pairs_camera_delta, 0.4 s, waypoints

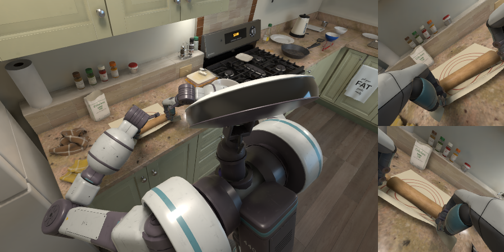R -111 -50 1167, -4 71 70, -64 -56 53, 0, tips 19 50 154, 30 62 155, 3 60 154. L -288 46 1059, -5 70 71, 64 57 -52, 0, tips 22 -47 154, 30 -62 155, 7 -59 153. Base. Camera 1796, 4 -71 -71

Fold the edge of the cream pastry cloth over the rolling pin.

R: position x=-17 y=-27 z=+4 rotation rx=+0.1 ry=+0.0 rz=+0.0 thumb thumb_x=+7 thumb_y=+37 thumb_z=-17 index index_x=-2 index_y=-24 index_z=-11 middle middle_x=+3 middle_y=-11 middle_z=-6 | L: position x=-18 y=-27 z=+3 rotation rx=+0.1 ry=+0.0 rz=+0.0 thumb thumb_x=+4 thumb_y=-38 thumb_z=-17 index index_x=-2 index_y=+25 index_z=-12 middle middle_x=+0 middle_y=+9 middle_z=-5 | base forward=+0 left=+0 turn_left=+0.0
